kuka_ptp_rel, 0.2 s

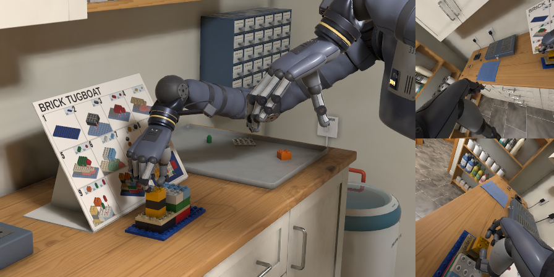R joints 50 22 -43 78 59 -70 -20, 626 -88 87, 0 0 -100, 59 81 0, 13, tips 18 27 105, 18 67 106, 7 43 70, -10 41 61, -21 40 56. L joints 98 73 -73 128 -104 86 -126, 461 283 328, 0 0 -100, -100 0 0, 96, tips 15 12 123, 21 -106 124, 4 -106 125, -13 -107 122, -28 -104 102. Torso joints 804. Camera 801 1291 589, -20 -94 -27, -98 20 2

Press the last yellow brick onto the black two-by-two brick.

R: PTP_REL {A1 0.39, A2 -0.03, A3 0.08, A4 0.11, A5 0.10, A6 -0.45, A7 0.22}
R: GRIP(14.1)
R: SET_thumb({thumb_x -1.0, thumb_y -1.2, thumb_z 0.1})
R: SET_index({index_x -1.0, index_y 0.2, index_z 0.8})
R: SET_middle({middle_x 0.0, middle_y 0.0, middle_z 2.5})
R: SET_ring({ring_x 0.1, ring_y -0.3, ring_z 1.7})
R: SET_little({little_x -0.4, little_y 0.0, little_z 1.3})
L: PTP_REL {A1 -0.06, A2 -0.02, A3 -0.04, A4 -0.07, A5 -0.05, A6 -0.06, A7 -0.04}
